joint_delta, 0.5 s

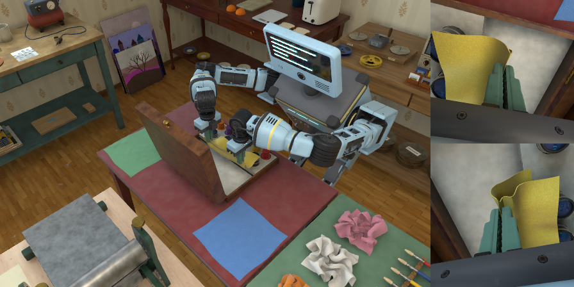R joints 139 47 -87 102 102 -101 -34, 523 -242 111, 0 0 -100, -100 0 0, 3. L joints 142 2 -90 76 106 -94 -15, 520 -53 110, -1 -1 -100, 100 1 -1, 2. Torso joints 261. Base. Camera 1249 653 1126, -48 -56 -67, -74 68 -4

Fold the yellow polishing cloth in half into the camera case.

R498496498492494503495503 L498498498493495502495498 T498
